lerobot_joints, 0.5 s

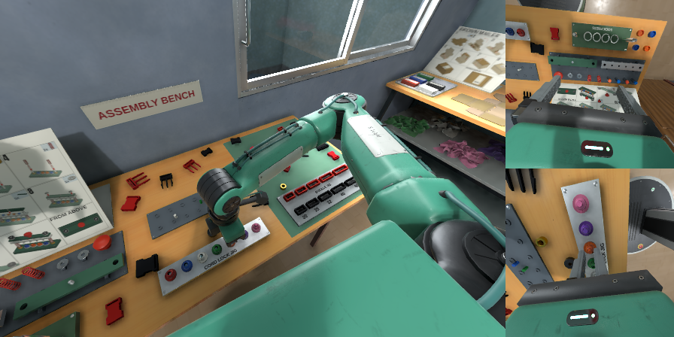R joints 83 30 -98 133 78 -86 9, 354 -68 53, -1 0 -100, -100 -9 1, 17. L joints 101 82 -74 127 -71 111 -132, 386 401 286, -1 0 -100, 0 100 0, 110. Torso joints 560. Base. Camera 126 -32 570, 61 -28 -74, -42 -91 0
{"right_j1.pos": 82.9, "right_j2.pos": 29.7, "right_j3.pos": -98.1, "right_j4.pos": 133.1, "right_j5.pos": 77.8, "right_j6.pos": -85.7, "right_j7.pos": 9.1, "right_grip.pos": 15, "left_j1.pos": 101.1, "left_j2.pos": 82.3, "left_j3.pos": -73.5, "left_j4.pos": 126.8, "left_j5.pos": -71.2, "left_j6.pos": 110.8, "left_j7.pos": -131.8, "left_grip.pos": 100, "t1.pos": 560.1, "forward.pos": 0.0, "left.pos": 0.0, "turn_left.pos": 0.0}

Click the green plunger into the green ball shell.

{"right_j1.pos": 84.1, "right_j2.pos": 28.8, "right_j3.pos": -96.8, "right_j4.pos": 127.2, "right_j5.pos": 80.4, "right_j6.pos": -85.5, "right_j7.pos": -0.2, "right_grip.pos": 15, "left_j1.pos": 101.0, "left_j2.pos": 82.3, "left_j3.pos": -73.6, "left_j4.pos": 126.8, "left_j5.pos": -71.3, "left_j6.pos": 110.7, "left_j7.pos": -131.9, "left_grip.pos": 100, "t1.pos": 560.1, "forward.pos": 0.0, "left.pos": -0.1, "turn_left.pos": 0.0}
